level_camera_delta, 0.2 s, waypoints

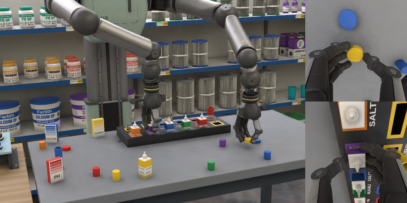R -14 545 1691, 0 100 1, -34 -1 94, 30, tips 0 -23 145, 23 17 146, 0 25 147, -23 17 146. L 357 570 1588, 0 100 0, 56 0 -83, 29, tips 0 22 144, 23 -20 146, 0 -25 147, -23 -16 146. Base. Camera 608, -1 25 97, 100 3 0

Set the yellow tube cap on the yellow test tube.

R499500501500500500511t500493499i500511500m500507499r500510500 L470416514499501500485t500495499i500500501m500507499r500499500 B499500500
